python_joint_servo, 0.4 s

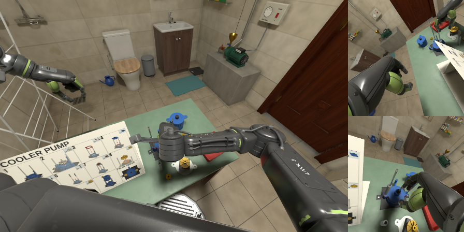R joints 65 5 -90 119 24 -97 101, 346 123 186, 5 21 -98, 99 14 8, 38, tips 15 21 124, 24 73 125, 6 73 126, -10 41 65, -21 40 59. L joints 129 95 -112 93 114 -80 -43, 385 480 337, 0 0 -100, -72 70 -1, 17, tips 15 -24 124, 15 -70 125, 7 -43 74, -10 -41 67, -21 -39 60. Torso joints 458. Base. Head 11 50. Camera 98 18 663, 63 12 -77, 19 -98 0
right.servo_j([1.140, 0.082, -1.575, 2.081, 0.412, -1.701, 1.765])
right.gripper.move(0.038)
right.move_thumb(0.015, 0.021, 0.124)
right.move_index(0.024, 0.073, 0.125)
right.move_middle(0.006, 0.073, 0.126)
right.move_ring(-0.010, 0.041, 0.065)
right.move_little(-0.021, 0.040, 0.059)
left.servo_j([2.259, 1.655, -1.950, 1.632, 1.983, -1.404, -0.755])
left.gripper.move(0.017)
left.move_thumb(0.015, -0.024, 0.124)
left.move_index(0.015, -0.070, 0.125)
left.move_middle(0.007, -0.043, 0.074)
left.move_ring(-0.010, -0.041, 0.067)
left.move_little(-0.021, -0.039, 0.060)
torso.move(0.458)
base.move(0.000, 0.000, 0.000)
head.move(0.196, 0.873)

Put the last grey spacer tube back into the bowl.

right.servo_j([1.137, 0.035, -1.750, 2.159, 0.389, -1.726, 1.692])
right.move_thumb(0.015, 0.020, 0.124)
right.move_middle(0.006, 0.074, 0.125)
right.move_ring(-0.010, 0.040, 0.066)
right.move_little(-0.021, 0.039, 0.059)
left.servo_j([2.260, 1.654, -1.950, 1.630, 1.983, -1.405, -0.755])
left.move_little(-0.022, -0.039, 0.059)
head.move(0.194, 0.873)
